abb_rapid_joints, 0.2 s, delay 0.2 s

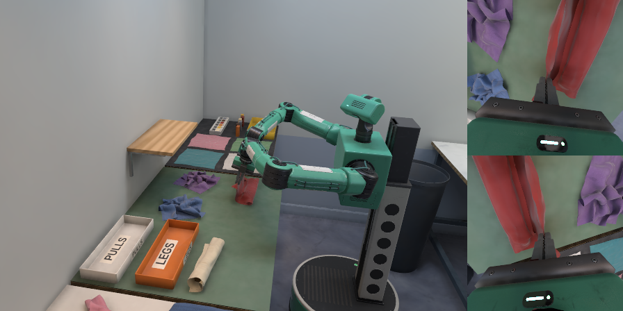R joints 104 27 -101 100 87 -79 -16, 621 -71 891, 26 1 -97, 97 -1 26, 2. L joints 102 28 -98 100 86 -81 -18, 623 79 891, 26 0 -97, -97 0 -26, 2. Torso joints 485. Base. Camera 397 1749 1754, 14 -91 -39, -98 -17 5
T_ROB_R: MoveAbsJ [103.9,27.1,-100.5,99.9,87.2,-78.9,-16.3], vmax, fine, tool0;
T_ROB_R: g_MoveTo 2.0;
T_ROB_L: MoveAbsJ [102.1,28.3,-98.3,100.1,85.6,-80.6,-17.8], vmax, fine, tool0;
T_ROB_L: g_MoveTo 2.0;
Set_torso [485.3];
Set_base [0.0,0.0,0.0];

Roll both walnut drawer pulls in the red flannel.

T_ROB_R: MoveAbsJ [105.3,28.9,-100.7,107.8,82.5,-78.7,-9.6], vmax, fine, tool0;
T_ROB_R: g_MoveTo 3.5;
T_ROB_L: MoveAbsJ [103.2,30.4,-98.3,108.0,81.0,-80.2,-11.3], vmax, fine, tool0;
T_ROB_L: g_MoveTo 3.5;
